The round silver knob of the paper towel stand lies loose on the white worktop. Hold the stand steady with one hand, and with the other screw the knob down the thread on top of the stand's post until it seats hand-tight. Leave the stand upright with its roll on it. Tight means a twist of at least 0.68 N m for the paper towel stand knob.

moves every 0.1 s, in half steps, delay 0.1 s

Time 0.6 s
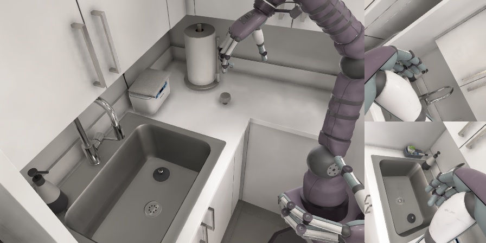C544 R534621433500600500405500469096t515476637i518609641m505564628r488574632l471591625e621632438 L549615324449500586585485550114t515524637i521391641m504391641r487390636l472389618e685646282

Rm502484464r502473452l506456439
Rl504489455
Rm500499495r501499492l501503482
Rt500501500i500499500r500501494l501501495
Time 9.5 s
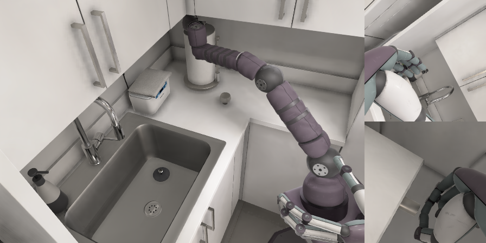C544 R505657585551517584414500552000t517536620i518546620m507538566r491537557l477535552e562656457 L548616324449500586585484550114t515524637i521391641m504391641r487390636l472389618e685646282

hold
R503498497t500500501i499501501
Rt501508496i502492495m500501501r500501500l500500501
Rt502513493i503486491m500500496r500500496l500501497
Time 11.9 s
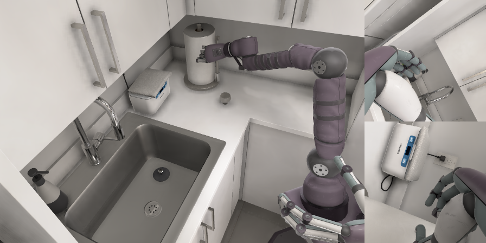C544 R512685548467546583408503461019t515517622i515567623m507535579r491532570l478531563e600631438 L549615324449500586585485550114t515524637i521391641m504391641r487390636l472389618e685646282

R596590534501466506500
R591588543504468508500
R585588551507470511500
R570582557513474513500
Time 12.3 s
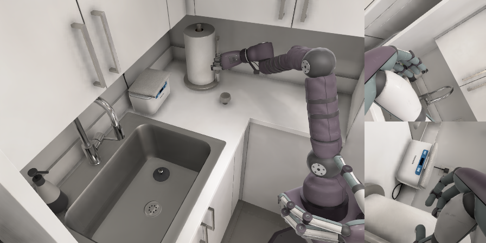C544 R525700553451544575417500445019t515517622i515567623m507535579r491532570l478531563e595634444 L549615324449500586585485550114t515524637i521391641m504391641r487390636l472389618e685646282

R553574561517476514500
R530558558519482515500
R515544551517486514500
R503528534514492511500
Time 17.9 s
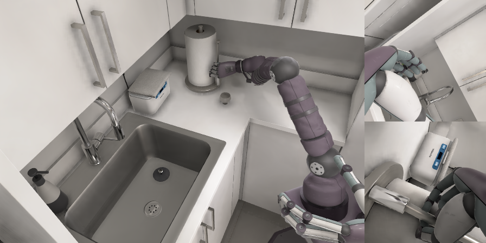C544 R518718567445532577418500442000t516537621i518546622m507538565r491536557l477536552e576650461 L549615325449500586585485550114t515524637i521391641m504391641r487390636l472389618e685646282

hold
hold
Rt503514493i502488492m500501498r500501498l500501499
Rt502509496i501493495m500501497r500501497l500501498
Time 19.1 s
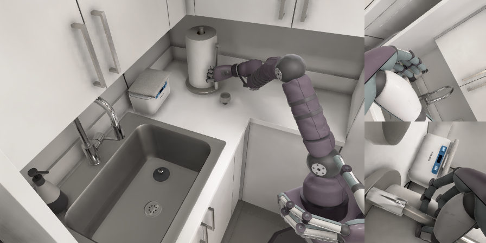C544 R514718560450535579415500447000t517538620i521547621m507537568r491535559l477534554e578645455 L548615325449500586585485550114t515524637i521391641m504391641r487390636l472389618e685646282

R465496467498512499500t503516493i503486492
R451496455496516499500t503517492i503485491r500500499
R441496446496520499500i503485490m500501499
R433496443497524497500
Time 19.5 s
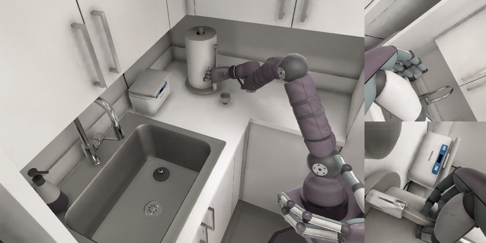C544 R511718557455536581413500451000t516537621i518546622m507537566r491536558l477535552e579643453 L549615325449500586585485550114t515524637i521391641m504391641r487390636l472389618e685646282

R431498439497526497500
R434498441497526497500
R440498443498524499500t503516491i503487490l499501499
R448498447498522499500t502511494i501491493m500501497r500501498l499501498
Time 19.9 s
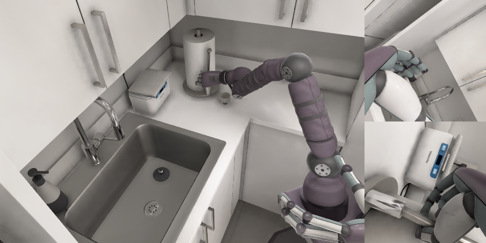C544 R503718550465538586407500463000t516537621i518546622m507538565r491536557l477535552e580639447 L549615325449500586585485550114t515524637i521391641m504391641r487390636l472389618e685646282

R451498450501520498500t502506497i501496497r500501497
R454498449501520498500t501501500i499501500m500501497l500501498
R456498449501520498500t501500500i496503501m500499502r500500501l500500501
R456498446500520500500t501502499i499502500m500498505r500499504l501498503
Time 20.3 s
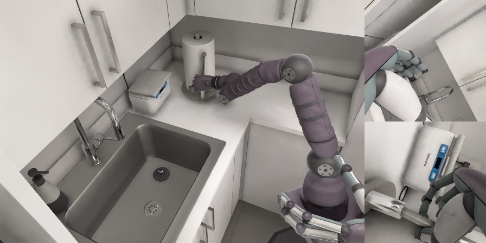C544 R496718544475538589404500473000t517535621i520546621m507539562r491537555l477537550e578638444 L549615325449500586585485550114t515524637i521391641m504391641r487390636l472389618e685646282

R457498445500520500500t502510495i501494496m500498507r500498506l501497505
R457498442500520500500t502518491i502488491r500498504l500498503
R459500436501520498500t503520490i502487491m499500500r500500501l500501500
R461500427501520498500t503518491i502488492m500500498r500501498l500501498
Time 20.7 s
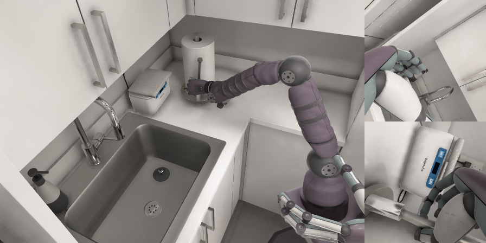C544 R491718537484538591401499483000t517535621i519546620m507537569r491535560l477534555e575638441 L549615325449500586585485550114t515524637i521391641m504391641r487390636l472389618e685646282

R465498417501518498500t502514494i502491494m500501497r500501497l500501497
R471498409501516498500t503515493i503490493m500501497r500501497l500501498
R482498402501514498500t503516492i503489492
R499498401t503515492i503490492
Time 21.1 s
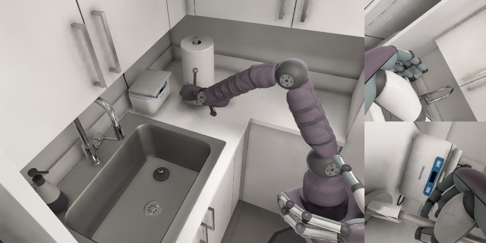C544 R487718527493536593400500492000t516536620i518546621m507538566r491537558l477535552e572637436 L548615325449500586585485550114t515524637i521391641m504391641r487390636l472389618e685646282

R515498409502506501500t502509495i502494495m500501497r499501498l499501498
R530498416t501504498i501499498r499501497
R538498422502500501500t501499500i500503501m500501497r500501497l499501498
R541498428503498500500t501497501i499504502m500499502r500500501l500499501
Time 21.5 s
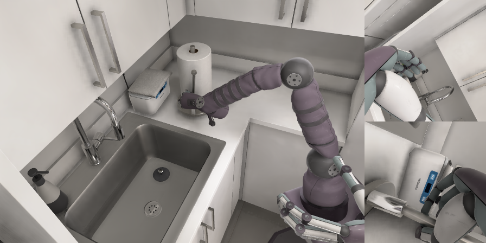C544 R487718513496536593400500496000t516537620i519547620m507539563r490537555l476537550e577635435 L548616324449500586585484550114t515524637i521391641m504391641r487390636l472389618e685646282

R541498438501496498500t501501498i500499499m500498506r500498505l501498504
R535498451501496498500t502510494i502491494m500498507r500498506l501497505
R528498463500496500500t503516491i503485490m500499503r500499503l501499502
Rt503515492i502488492m500500501r500501500
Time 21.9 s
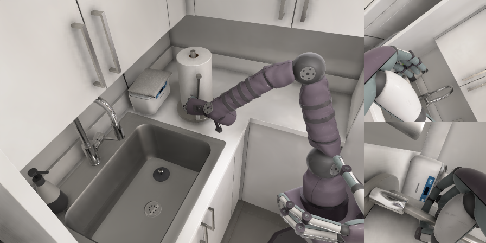C544 R493718504495535593400500494000t516536620i519548620m507537566r490535559l477535553e585633437 L548616325449500586585484550114t515524637i521391641m504391641r487390636l472389618e685646282

Rr500501498l500501499
Rt503513493m500500501l499501499
R504498495500500500500i504489492m500499500
hold
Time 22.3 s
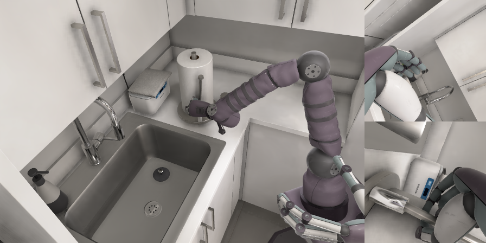C544 R495718501494535593400500493000t516537620i518547620m507538566r491536558l477535553e588633438 L548616325449500586585484550114t515524637i521391641m504391641r487390636l472389618e685646282

R503498497t503512493i504490492
hold
R501498496500502500500
R495498491500506500500t502511493i503490492
R487498481500514500500t503510493i503491492m500500501r500501499l500500499
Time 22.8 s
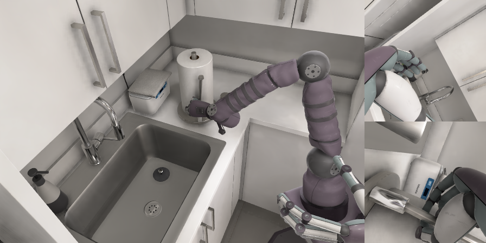C544 R495718501494535594400500493000t516537620i518547620m507538565r491536558l477536552e588633438 L548616325449500586585484550114t515524637i521391641m504391641r487390636l472389618e685646282

R474498471499522502500m500500499l500501499
R460498457499530502500m500501500
R446496446499538502500i503493494
R438498437500544500500t502509495i503494495m500500499r500500499l500500499
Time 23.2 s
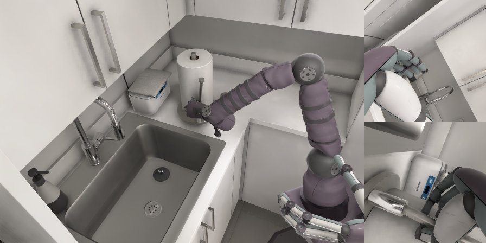C544 R493718499503535594400500503000t517536618i518547619m507538564r491537557l477536551e582633435 L549615325449500586585485550114t515524637i521391641m504391641r487390636l472389618e685646282

R432498429500546500500t502510494i502493494m500499500
R431500426500546500500i497496497r500499500l500499500
R433498424500544500500i497497498m500500501r500500501
R444500433500538500500t502509495r500500501
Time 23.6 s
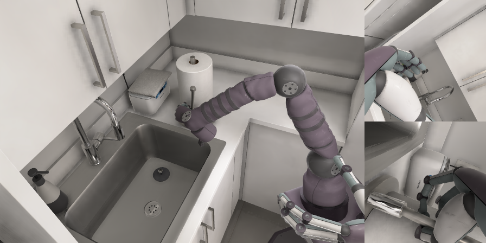C544 R486718491525535590403500526000t517537618i524545618m507537564r491537556l477536551e566637425 L548616325449500586585484550114t515524637i521391641m504391641r487390636l472389618e685646282

R475500454t502508495i499495496l500500501
R511498480500506500500i499495496
R542496506500486500500
R563496523500472500500i497497498
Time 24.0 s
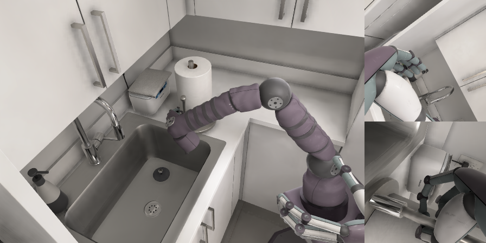C544 R481718484538535586409500541000t517538617i524546618m507538565r490537557l477536552e556642420 L548616324449500586585484550114t515524637i521391641m504391641r487390636l472389618e685646282

R576498534502462501500
R583498537502456501500
R588500547500452503500t501503499i498499500m500500499r500501498l500501498
R593500551499450502500t500498501i497502502m500501497r500501497
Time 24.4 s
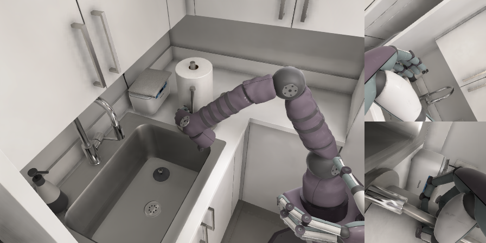C544 R489717486523534591403500524000t517538617i523547617m507539564r490537557l477536552e569635426 L548616324449500586585484550114t515524637i521391641m504391641r487390636l472389618e685646282

R591502544499448502500t500495503i497505504l500501498
R591502534500448500500t500501500i499499500m500498502r500499501l500500501
R592502521500448500500t501503499i501496498m500499502r500500501l500500501
R590502507500454500500t501511496i501487493m500499504r500500502l500499501
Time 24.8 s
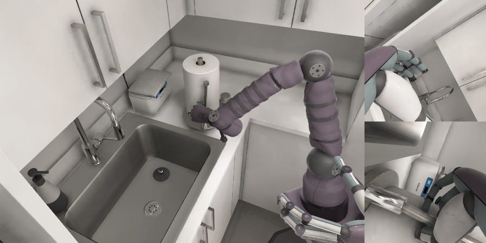C544 R501717492498534594400500497000t517537617i520550620m507539561r491537555l477537550e593632440 L548616324449500586585484550114t515524637i521391641m504391641r487390636l472389618e685646282

R580502493500464500500t501511496r500500501l500499501
R565502484t502512496i502488494
R548500480m500498501
R533500478t503513495i504487492
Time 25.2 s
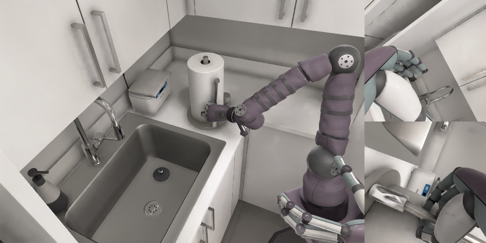C544 R512718492479534592403501477000t516538618i518548620m507539564r491537557l477536552e617636449 L548616325449500586585485550114t515524637i521391641m504391641r487390636l472389618e685646282

Rt503513494i503486491
R511500493t503512494i503488492m500499502r500499501
Rt502500498i502498496r500498504l501498503
Rt500485503i499514500m500498507r500499507l501496507
